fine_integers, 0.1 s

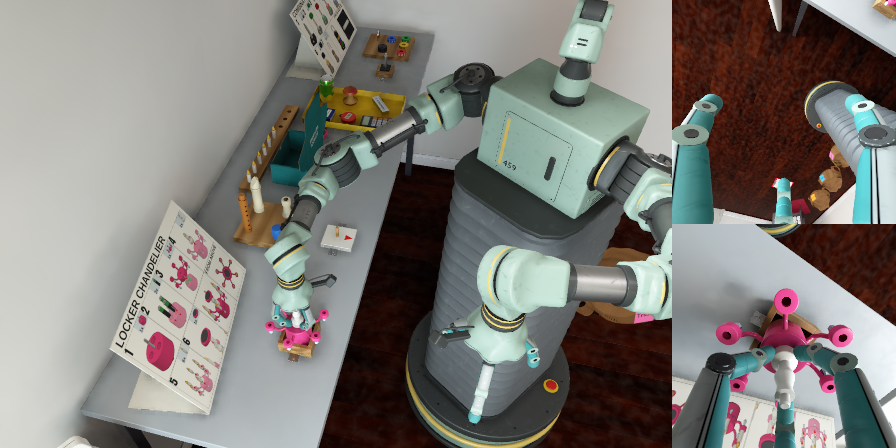R 619 -197 93, 0 1 -100, 81 59 0, 23, tips 0 -20 146, 18 10 146, -15 11 146. L 556 259 401, 0 0 -100, 0 -100 0, 142, tips 0 82 147, 71 -41 147, -71 -41 147. Base. Camera 1022 478 1236, -43 -54 -72, -77 64 -2
61942,-19700,9283,-14247,-27926,-44,2312,0,-1973,14592,1803,1018,14591,-1474,1076,14608,55586,25933,40130,31409,5,-29,14210,0,8201,14657,7110,-4103,14653,-7109,-4104,14653,0,0,0

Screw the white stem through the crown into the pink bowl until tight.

62010,-19697,9529,-14350,-27871,-36,898,0,-1523,14392,1103,818,14341,-975,626,14358,55584,25947,40128,31419,4,-29,14210,0,8202,14656,7110,-4103,14653,-7110,-4104,14653,1,7,3
